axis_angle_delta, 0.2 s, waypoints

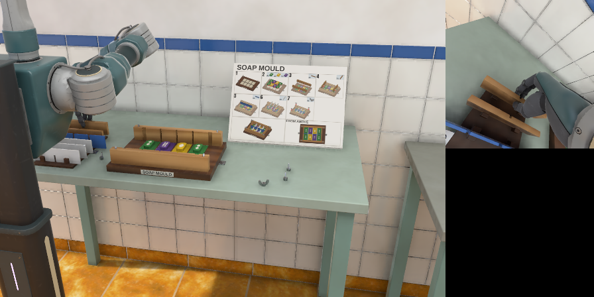R 531 143 67, -1 0 -100, 100 0 -1, 8, tips 15 36 124, 24 59 125, 7 59 125, -10 40 61, -21 40 55. Base. Camera -892 -689 669, 89 19 -42, 20 -98 -1

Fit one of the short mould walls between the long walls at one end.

position: -0.4 -1.0 4.8; rotation: 0.01 0.00 -1.00 4.1; gripper: 0.0; thumb: 0.1 1.1 -0.4; index: -0.1 -0.6 -0.2; middle: -0.1 -0.6 -0.3; ring: 0.0 0.0 -0.2; little: 0.0 0.0 -0.2
base: 0.0 0.0 0.0
